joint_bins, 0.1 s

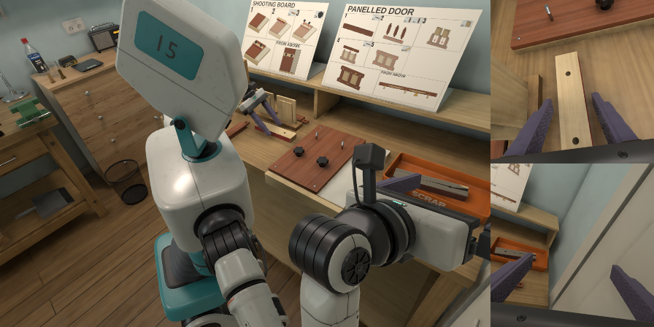R joints 7 80 67 125 -86 90 4, 375 -405 1238, 95 13 -29, 22 -92 33, 128. L joints 79 98 -77 111 -61 63 -59, 419 373 890, 37 -50 -78, -88 -45 -12, 64. Torso joints 254. Base. Camera 31 -559 1562, 19 74 -65, 93 -35 -13

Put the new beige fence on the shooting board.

128 128 128 128 128 128 128 255 128 128 128 128 128 128 128 128 128 128 128 128
